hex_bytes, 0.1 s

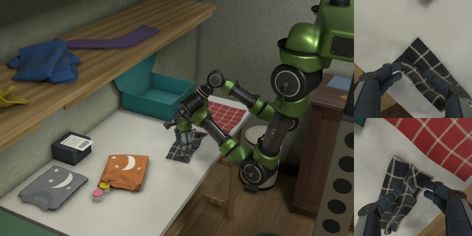R 120 984 1671, 0 100 0, 98 0 21, 44, tips 0 -31 146, 12 30 147, -12 30 147. L 49 985 1503, 0 100 0, -39 0 92, 44, tips 0 31 146, 12 -30 147, -12 -30 147. Base. Camera 1040, 1 49 87, 100 -3 0

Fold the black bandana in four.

8017DA8247FD7FE887A228008008008008008008008008007FD7D582B7FE800794A39800800800800800800800800800800800800
